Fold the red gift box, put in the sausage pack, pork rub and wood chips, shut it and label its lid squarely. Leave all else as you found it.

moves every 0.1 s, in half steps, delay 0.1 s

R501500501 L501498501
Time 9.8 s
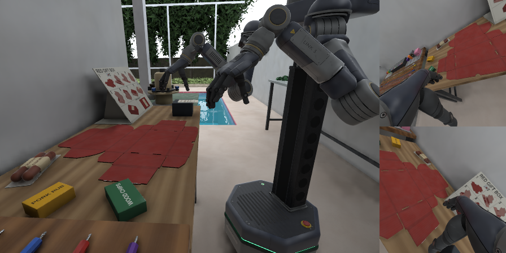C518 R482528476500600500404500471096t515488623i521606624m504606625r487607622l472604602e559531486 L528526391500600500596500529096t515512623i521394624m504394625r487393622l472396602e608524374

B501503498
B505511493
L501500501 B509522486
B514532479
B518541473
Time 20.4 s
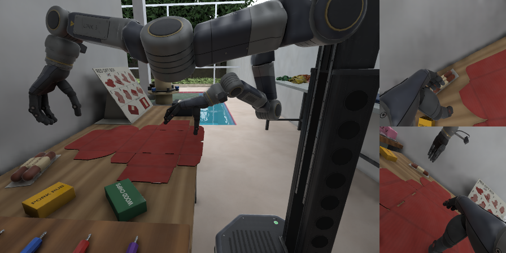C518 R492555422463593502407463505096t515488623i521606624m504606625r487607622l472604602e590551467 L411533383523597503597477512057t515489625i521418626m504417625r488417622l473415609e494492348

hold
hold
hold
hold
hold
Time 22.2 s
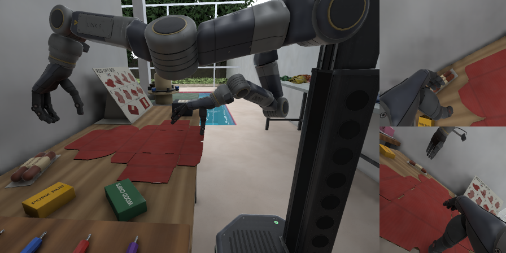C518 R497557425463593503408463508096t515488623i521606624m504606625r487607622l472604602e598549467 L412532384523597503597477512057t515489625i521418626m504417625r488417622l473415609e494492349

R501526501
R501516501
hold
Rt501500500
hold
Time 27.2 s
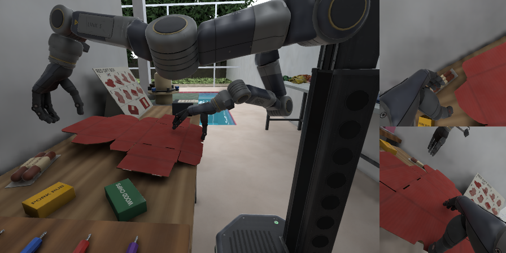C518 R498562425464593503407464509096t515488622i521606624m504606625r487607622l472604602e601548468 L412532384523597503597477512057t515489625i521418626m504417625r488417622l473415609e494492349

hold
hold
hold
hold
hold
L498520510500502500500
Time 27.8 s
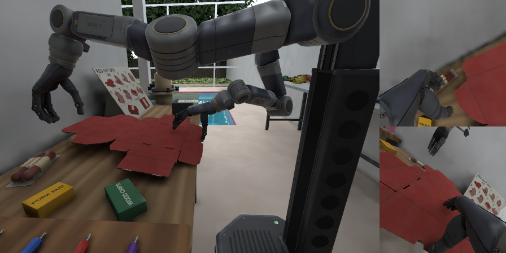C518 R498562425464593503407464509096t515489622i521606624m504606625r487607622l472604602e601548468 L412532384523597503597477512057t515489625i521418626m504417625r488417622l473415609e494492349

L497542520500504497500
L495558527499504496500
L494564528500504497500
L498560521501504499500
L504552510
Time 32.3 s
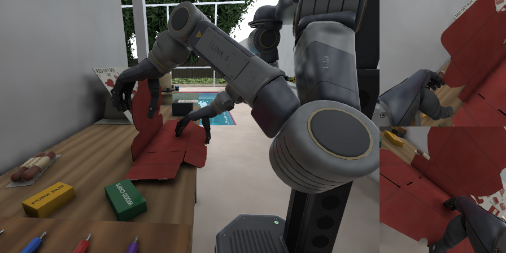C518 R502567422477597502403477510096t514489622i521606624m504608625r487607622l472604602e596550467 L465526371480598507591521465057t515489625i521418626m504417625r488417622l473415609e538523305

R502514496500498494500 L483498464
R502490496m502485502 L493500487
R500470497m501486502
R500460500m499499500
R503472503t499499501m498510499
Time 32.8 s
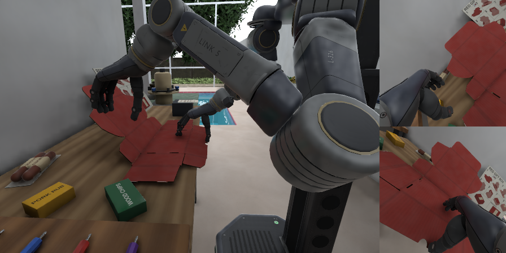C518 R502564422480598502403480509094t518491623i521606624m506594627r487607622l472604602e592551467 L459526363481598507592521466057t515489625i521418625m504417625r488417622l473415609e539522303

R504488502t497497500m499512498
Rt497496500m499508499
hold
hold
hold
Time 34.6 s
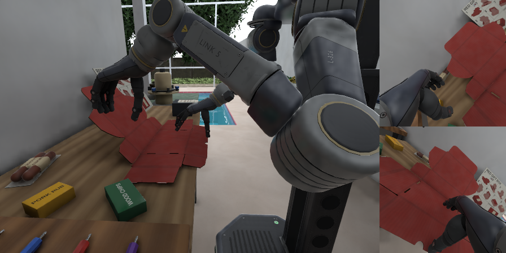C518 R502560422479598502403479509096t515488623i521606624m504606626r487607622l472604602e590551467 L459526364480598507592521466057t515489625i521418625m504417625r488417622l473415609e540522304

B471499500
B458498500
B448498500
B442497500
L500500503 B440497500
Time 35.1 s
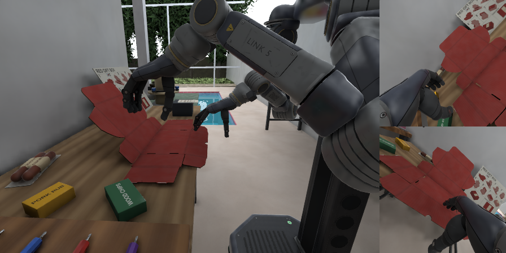C518 R523560422479598502403479509096t515488623i521606624m504606626r487607622l472604602e608551467 L480526363480598507592521466057t515489625i521418625m504417625r488417622l473415609e557522303

B443497500
B449498500
B458498500
B470499500
B484500500
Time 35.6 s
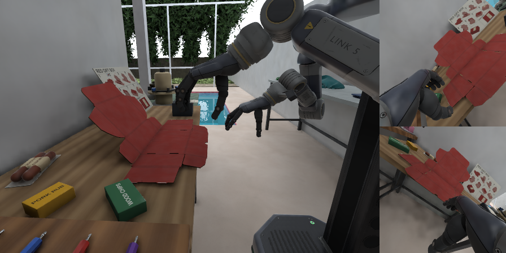C518 R551560422479598502403479509096t515488623i521606624m504606626r487607622l472604602e637551466 L508525363480598507592521466057t515489625i521418625m504417625r488417622l473415609e586522303

hold
hold
hold
hold
hold
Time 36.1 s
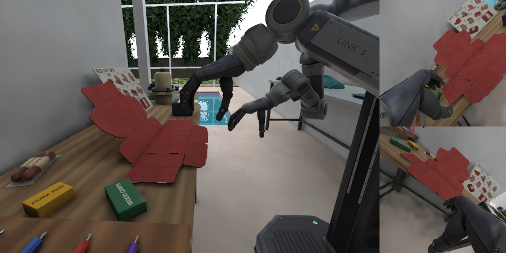C518 R552561421480598502403480509096t515488623i521606624m504606626r487607622l472604602e641551466 L509526363481598507592521466057t515489625i521418625m504417625r488417622l473415609e590522303

hold
hold
hold
hold
hold
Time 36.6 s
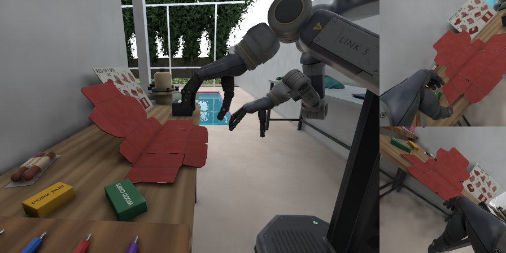C518 R553560421479598502403479509096t515488623i521606624m504606626r487607622l472604602e641551466 L510526363480598507592521466057t515489625i521418625m504417625r488417622l473415609e591522303

hold
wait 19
R497498503t500503501i500498501r500499500 L500500506t500501500i500498500m500499500r500499500l500499500
R480490511500500506500t500514502i500487502m500491500r500491500l500493504 L489510527497506497500t500506500i500493500m500494500r500493500l500496500
R460480522501500513500t500516501i500485501m500488499r500488500l500491505 L476522553496512493500
R440472532501500518500i500488500m500489500r500488500l501491504 L465530574493516490500t500505500
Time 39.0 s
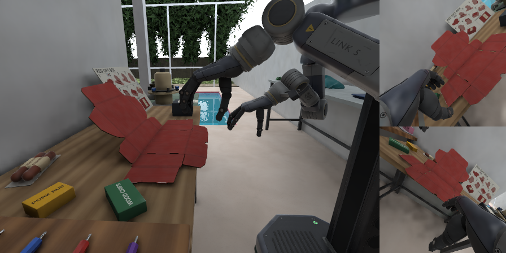C518 R549559423477597502403477509087t516496625i521597626m504601626r488601622l472601604e640551466 L508528367482598506591519463064t515493625i521413626m504413625r488412622l472411609e588522304

R428468538501500521500t499502499i500498499m500495500r500495500l501496502 L461534587493518490500r500499500l500497499
R427466539502500523500t499501500i500499500m500495500r500495500l500498501 L459536591495520489500e424474545
R427468536504500524500i500499500l500497501 L459536591495520489500e426472550
R427480530502500528500 L458536589493520490500e430474560
R430498519502500531500 L458538587493522490500e436476566
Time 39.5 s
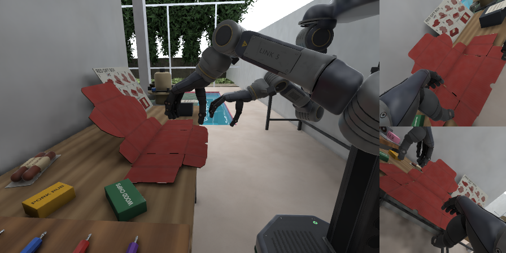C518 R528551432457590504410457508071t515504624i521590625m504590625r488590622l472592608e634552465 L497538390495600502584506447070t515496625i521411625m504411625r488410622l472408608e569515315

R446530498502502531500 L458540578493528490500
R465556478502502531500l500499501 L457540565495532491500
R483562467502500526500 L461536543497534497500
R495552469502498520500l500500501 L467532523499536499500
R499528482l500501500 L470530509500536500500
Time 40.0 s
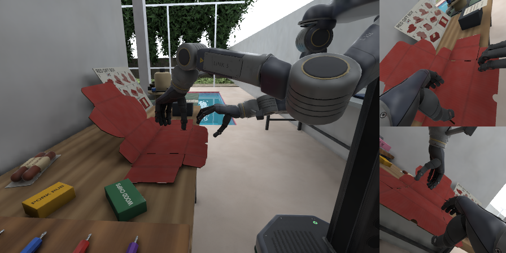C518 R516561429436576507424435507071t515504625i521590625m504590625r488590622l472591609e636552464 L486549407503600497566496425070t515496625i521411625m504411625r488410622l472408608e555510332

L472528502500536500500
R501500499499500501500 L472528499500536500500
L473526501499536501500
L477522502499532501500
R501498501 L484516501500524500500
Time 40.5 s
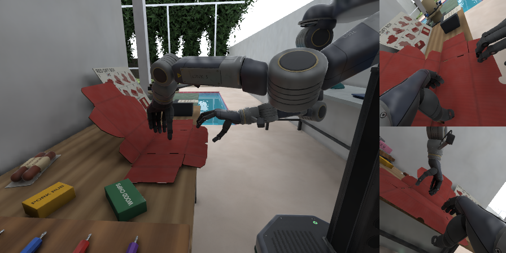C518 R516563428433574506426433507071t515504625i521589625m504590625r488590622l472592608e637552464 L478557408502600495537495407070t515496625i521411625m504411625r488410622l472408608e550507344

L492508500501512501500
L499502499500504503500
hold
hold
hold
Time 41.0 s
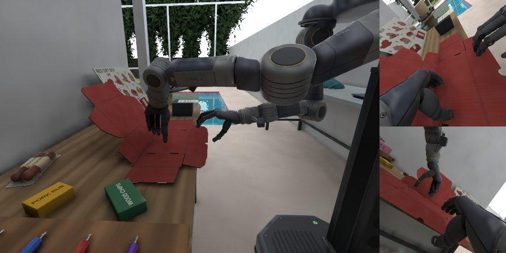C518 R516563428433574506426433507071t515504625i521589625m504590625r488590622l472592608e637552464 L476559408501600495529495404070t515496625i521411625m504411625r488410622l472408608e548505350

hold
R501498501 L501498499
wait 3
R487506501501500504500 L503516500
R473512503501500507500 L501534501
R469508505 L500542503
R472502505 L501538501
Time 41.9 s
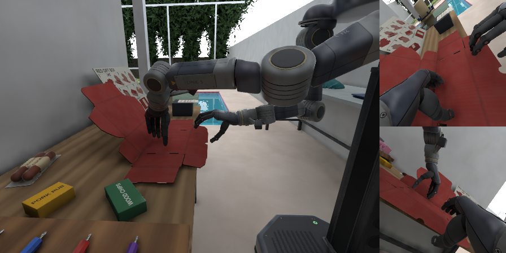C518 R513565428431572506428431507071t515504625i521589625m504590625r488590622l472592608e634552464 L476562408501600495529495404070t515496625i521411625m504411625r488410622l472408608e549506351

R476492504 L503522500
R480484502 Li500498500
R484472504500500497500 L504518499m500498501
R487458504500500497500t501504500 Li501498500
R486452502500500494500t502507501 Lm500497501
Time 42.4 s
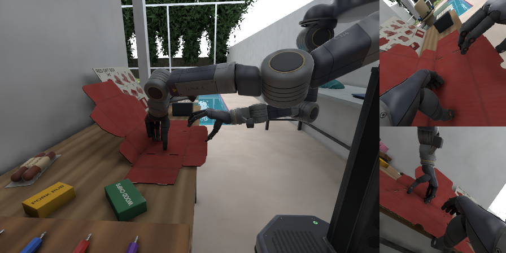C518 R507562429432573507428431507076t514499624i521589625m504590625r488590622l472592608e628553465 L475565409500600497529498404069t515496625i520412625m504412625r488410622l472408608e549507353

R477450502499500493500t502508501 Li501497500
R466452502499500493500t502509501
R455456502499500493500t502510501 Lm500497501
R445464503499500493500t503511501
R439474505t503511501 Lm500497501
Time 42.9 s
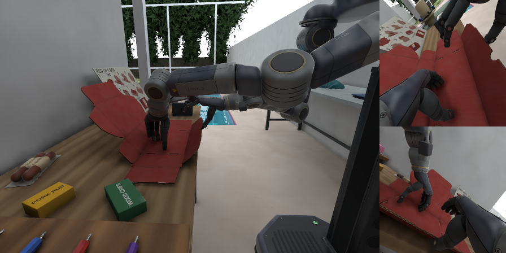C518 R500551430437577506423436507075t514499624i521589625m504590625r488590622l472592608e615553466 L475565409500600498529498404070t515496625i520411625m504411625r488410622l472408608e549507353

R436486505499498499500t504512501
R439498505t504513501 Li502498501
R447508506t504513501
R462512503500500500500
R501502501500500494500
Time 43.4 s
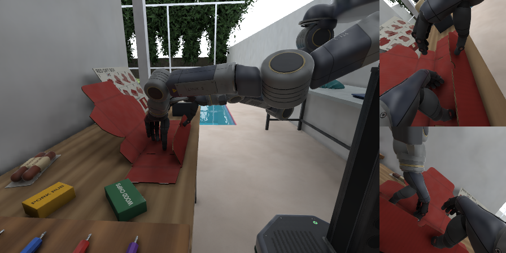C518 R485549431439579505421439507071t515504624i521589625m504590625r488590622l472592608e600549467 L475565409499600498530498404071t515496625i521410626m504410625r488410622l472408608e549508352

R540490495499500490500t502508500
R560498488498502480500t501505500 L508518500493502496500
R561514478497500473500t501501500 Li501499500
R553528475497500470500t500498500
R543534473498500469500t500497500e483494500 Li502499499
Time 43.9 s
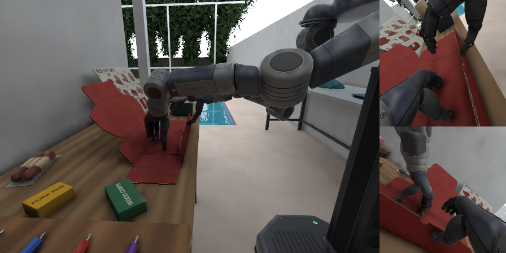C518 R494550428450587504414450508062t517512625i521589625m504590625r488590622l472592608e601550466 L475565409500600498529498404071t515496625i521410626m504410625r488410622l472408608e549507353

R528534468497500467500t498494500
R515534469497500467500t498494499
R509534466498500469500t498495499 Li501500500
R505532465497500470500t499497500 Lm501497502
R504528469497500473500
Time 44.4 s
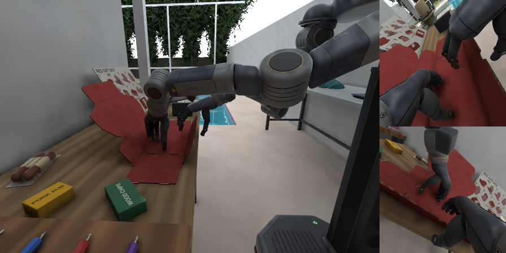C518 R502560420478598502403478509069t515506624i521589625m504590625r488590622l472592608e593547464 L475565409500600498529498404071t515496625i522410625m504411625r488410622l472408608e549507353

R505522476498500477500 Lm501496502
R503512486499500487500 Li500500501
hold
Li499500500
R500500503
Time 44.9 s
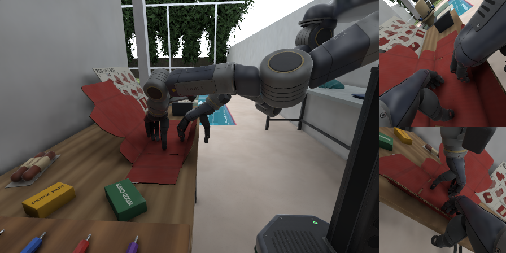C518 R503565414494600501401494509071t515504625i521589625m504590625r488590622l472592608e587544461 L475565409500600498529498404071t515496625i522410626m504411625r488410622l472408608e549507353

Li499501500m501496502
hold
R499502501 Lm501495502
hold
hold
Li499501500m501494502
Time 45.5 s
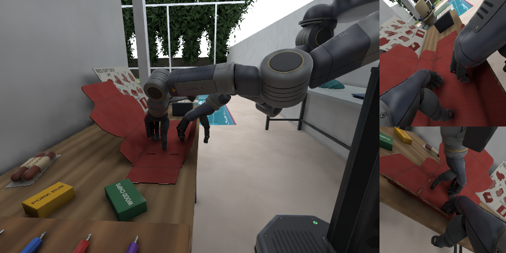C518 R503565414494600501401494509071t515504625i521589625m504590625r488590622l472592608e587544461 L475565409500600498529498404070t515496625i521410626m504411625r488410622l472408608e549507353

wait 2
L510492496496502496500
R503500503 L513468493497502497500e496488479
R517496500500496500500 L526464492499502499500m501498500
R534494498500494500500 L544476491500504500500i501500500m500503499
R544496497500496500500 L554492490500504500500m499505498
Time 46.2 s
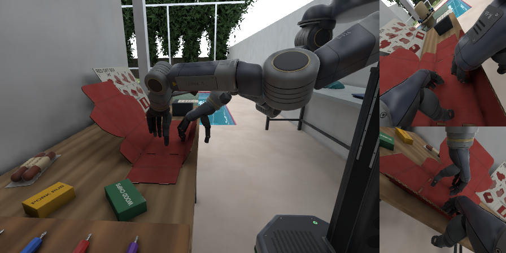C518 R505565415494600500400494508071t515504625i521589625m504590625r488590622l472592608e588544461 L478560407501600497528497404073t515496625i520411626m505406627r488410622l472408608e549507347

R547498497 L553496492500504500500
R545500498500498500500 L547498494499504499500
R545500498 L543500496499504499500
R547500500 L538500497500504500500
R548500499 L533500497500504500500
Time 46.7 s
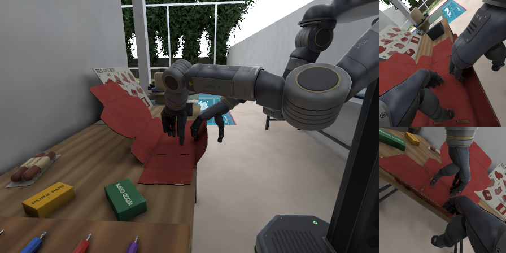C518 R517564414494600500400494506071t515504625i521590625m504590625r488590622l472592608e596548462 L491560406500600497524497403070t515496625i521411626m504411625r488410622l472408608e555514337

R545500498 L527500497
R538496500m500499500 L524498496501502499500
R517474506 L523500498501504499500e506502489
R495452518500500503500 L520500498
R490456553495500510500
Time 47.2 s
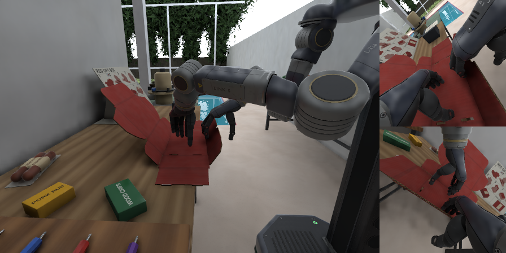C518 R525561414494600500400494506071t515504625i521590625m504590625r488590622l472592608e602550463 L498560405501600497521497402070t515496625i521411626m504411625r488410622l472408608e559517332

R498476588492500518500
R507492606491502522500 L504498502
R511500608491502522500
R511502608491502522500
R506504605491502525500
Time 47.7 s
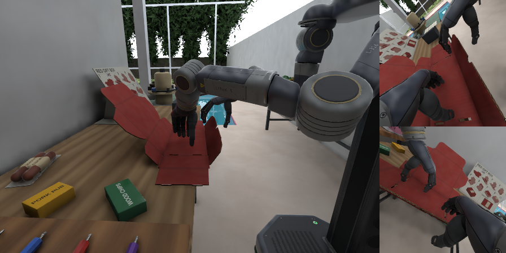C518 R524556439476597493403477507070t515504625i521590625m504589625r488590622l472592608e622553465 L499560405501600497521497402070t515496625i521411626m504411625r488410622l472408608e559517331

R493512595491502528500
R484520582491504531500
R479524559491504528500
R479520539492504524500
R488512519495504515500
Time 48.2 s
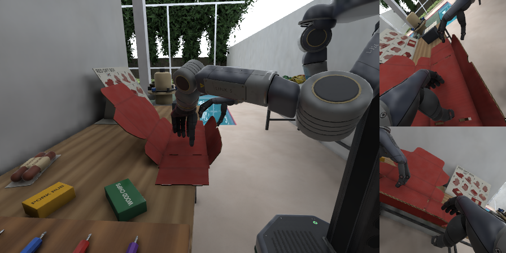C518 R520560460453587485412454513070t515504625i521589625m504589625r488590622l472592608e641551457 L499560405501600497521497402070t515496625i521411626m504411625r488410622l472408608e559517331

R497504506
R501498499500500500500
hold
hold
R501500499
hold
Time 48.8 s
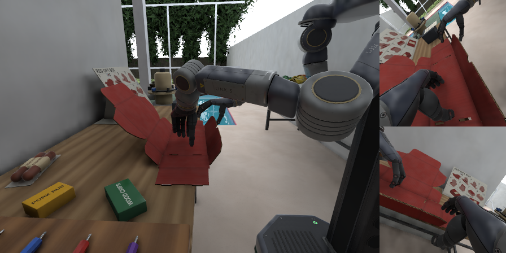C518 R519561462449585485414451515070t515504625i521589625m504589625r488590622l472592608e642551457 L499560405501600497521497402070t515496625i521411626m504411625r488410622l472408608e559517331

L500506500
L497520500499498501500
R490498501497500503500 L496530498499496501500
R467496503493498507500 L496534498500496500500
R452494504490494507500 L496526498
R450490503487490507500
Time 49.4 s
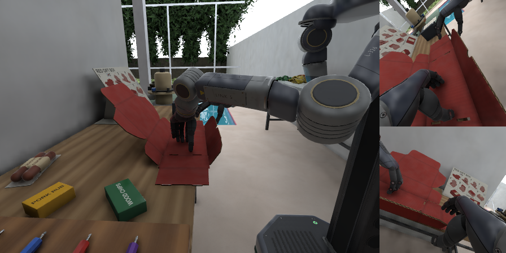C518 R515561462447583482415449516070t515504625i521589625m504589625r488590622l472592608e639551458 L497565404501600497523497403070t515496625i522412626m504411625r488410622l472408608e560519332

R453486500486486502500 Li499498500
R456484495486484500500 Lm500499501
R459482489486482500500 L501514499494498500500m500498501
R462484481486480497500t501502500 Li498498500
R467484474489478494500 Li498497500
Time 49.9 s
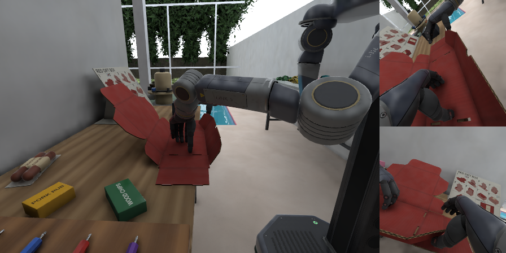C518 R503557460449579465414449511072t514502624i521589625m504589625r488590622l472592608e624553463 L497565405500600499523499403069t515496625i522412625m504412625r488410622l472408608e561520333

R474488467492476494500t501503500
R478490463493476493500t502504500
R481492460495476491500 Lm500497501
R486494459496478490500 Li499497500
R493496457497478489500
